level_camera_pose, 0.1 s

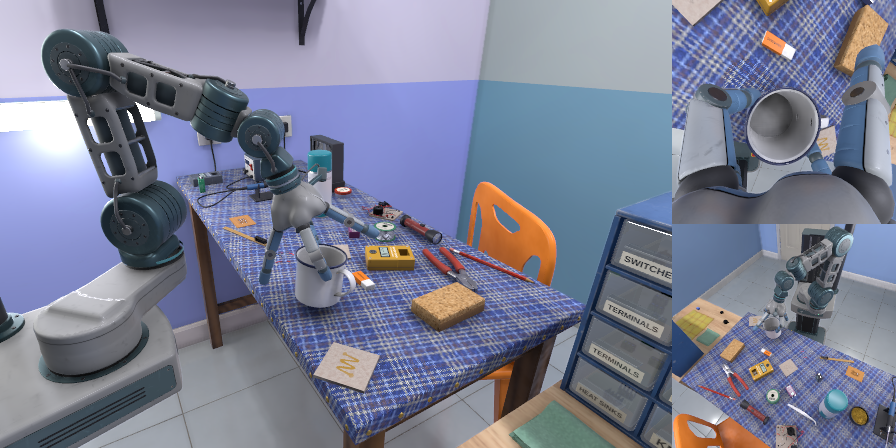R -27 367 666, 37 93 4, 17 -2 -99, 87, tips 0 -52 157, 113 0 147, 0 55 158, -116 0 145. Camera 1348, 0 40 92, 100 -1 0
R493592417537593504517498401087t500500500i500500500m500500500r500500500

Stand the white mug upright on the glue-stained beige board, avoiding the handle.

R495591412538593502511497401073t500505499m500492499r501500500
